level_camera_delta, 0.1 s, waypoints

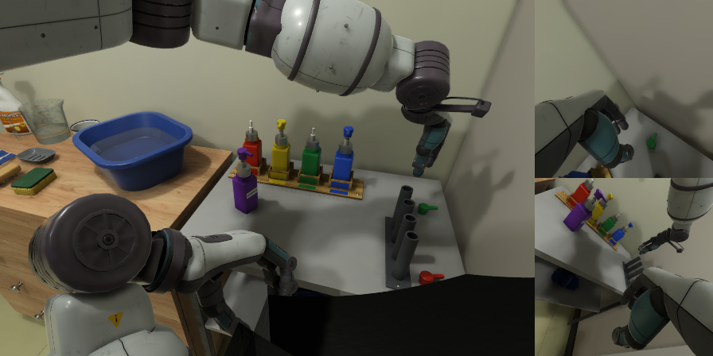R -19 396 248, 35 92 -17, 68 -12 72, 50, tips 22 23 154, 30 93 155, 6 93 154. L 351 370 589, 1 100 -1, -63 0 -77, 32, tips 22 -32 153, 30 -84 154, 6 -85 154. Base. Camera 1306, -1 57 82, 100 2 0

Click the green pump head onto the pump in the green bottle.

R501499500500500500501t500500500i500499500m500500500 L527567483502476500501t500500500i500500500m500500500 B500500500
